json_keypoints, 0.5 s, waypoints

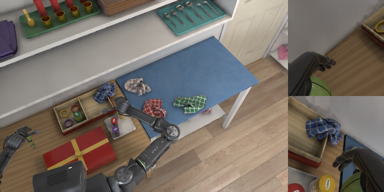R 500 -361 906, 1 0 -100, 99 -16 1, 63, tips 15 8 124, 24 85 126, 6 85 125, -10 40 66, -21 39 60. L 541 178 937, 0 0 -100, -100 0 0, 96, tips 15 12 123, 21 -106 124, 4 -106 125, -13 -107 122, -28 -104 102. Base. Camera -255 -215 2206, 50 -21 -84, -44 -90 -4
{"right": {"points": [498.9, -361.4, 1026.3, 459.2, -354.0, 906.0, 540.6, -367.6, 906.5], "thumb": [15.3, 7.8, 124.5], "index": [23.5, 85.3, 125.6], "middle": [6.0, 85.5, 125.5], "ring": [-9.8, 40.0, 65.9], "little": [-21.5, 39.1, 59.6]}, "left": {"points": [541.1, 178.0, 1057.5, 482.8, 178.2, 937.6, 598.8, 178.2, 937.4], "thumb": [15.0, 12.0, 123.1], "index": [21.1, -105.6, 124.2], "middle": [4.0, -106.2, 125.3], "ring": [-12.6, -106.9, 121.5], "little": [-28.2, -104.4, 102.2]}, "base": [0.0, 0.0, 0.000]}

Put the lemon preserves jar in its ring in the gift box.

{"right": {"points": [497.6, -360.0, 987.5, 457.9, -352.6, 867.2, 539.1, -366.2, 867.8], "thumb": [15.4, 7.3, 124.4], "index": [23.4, 85.6, 125.6], "middle": [5.9, 86.1, 125.4], "ring": [-9.9, 39.9, 66.0], "little": [-21.4, 38.8, 59.1]}, "left": {"points": [540.9, 178.2, 1057.5, 482.8, 178.4, 937.5, 598.8, 178.4, 937.4]}}
